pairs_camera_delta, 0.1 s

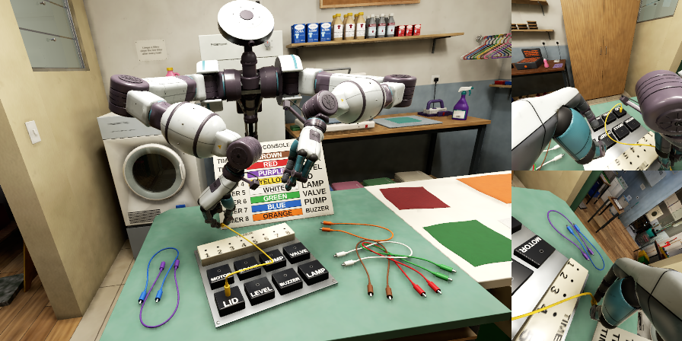R -108 163 883, 13 77 62, -96 25 -12, 0, tips 21 45 152, 24 72 154, 9 56 78. L 92 30 791, -44 86 25, -11 -33 94, 17, tips 22 -32 153, 23 -84 155, 9 -54 93. Base. Camera 536, -7 -93 -35

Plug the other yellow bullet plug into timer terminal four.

R: position x=-2 y=-37 z=-14 rotation rx=-0.5 ry=-0.4 rz=-0.2 thumb thumb_x=+1 thumb_y=+9 thumb_z=-2 index index_x=+1 index_y=-9 index_z=-2 middle middle_x=+0 middle_y=+0 middle_z=+0 | L: position x=+0 y=+0 z=+0 rotation rx=+0.0 ry=+0.0 rz=+0.1 grip=-1 thumb thumb_x=+0 thumb_y=+0 thumb_z=+0 index index_x=+0 index_y=+0 index_z=+0 middle middle_x=+0 middle_y=+0 middle_z=-1 | base forward=+0 left=+0 turn_left=+0.0
